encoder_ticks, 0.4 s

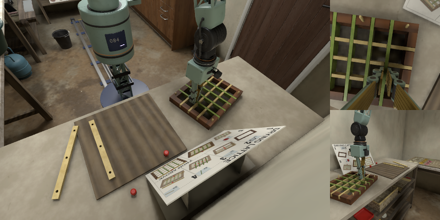R joints -15 52 110 1 18 -2, 730 194 41, 0 1 -100, 29 -96 -1, 9. Torso joints 221. Camera 1128 -228 680, -51 32 -80, 49 87 3
1874,2640,3303,2060,2249,2022,9,221

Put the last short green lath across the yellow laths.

1873,2641,3303,2056,2248,2026,22,221
